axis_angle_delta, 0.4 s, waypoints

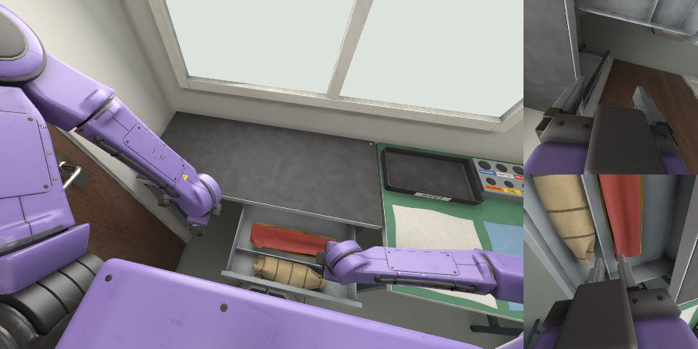R 281 -152 780, 20 -1 -98, 98 -1 20, 27. L 320 231 862, 14 20 -97, -99 1 -14, 90. Base. Head 12 58. Camera 117 13 1477, 52 11 -85, 21 -98 0

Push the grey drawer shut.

right position: -6.0 6.7 1.7; rotation: 0.02 1.00 0.00 18.1; gripper: 2.6
left position: 0.0 0.1 0.0
base: 0.0 0.0 0.0
